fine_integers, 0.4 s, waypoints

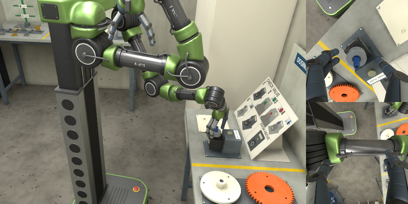R 237 -245 1490, 0 0 -100, 100 0 0, 126, tips 0 -75 146, 12 74 147, -12 74 147. L 602 -3 972, 0 0 -100, 59 81 0, 85, tips 0 52 145, 12 -50 147, -12 -50 146. Base. Camera 481 -1117 1802, -15 83 -53, 98 20 3
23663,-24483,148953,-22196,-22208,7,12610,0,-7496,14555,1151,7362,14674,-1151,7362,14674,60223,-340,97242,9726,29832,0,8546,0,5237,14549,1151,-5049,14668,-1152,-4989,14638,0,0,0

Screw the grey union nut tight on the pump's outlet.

23708,-24501,148943,-22205,-22199,17,12610,0,-7483,14560,1152,7361,14675,-1152,7361,14675,60252,-363,97170,9170,30030,16,6965,0,4391,14345,1152,-4250,14465,-1151,-4107,14226,7,-2,0
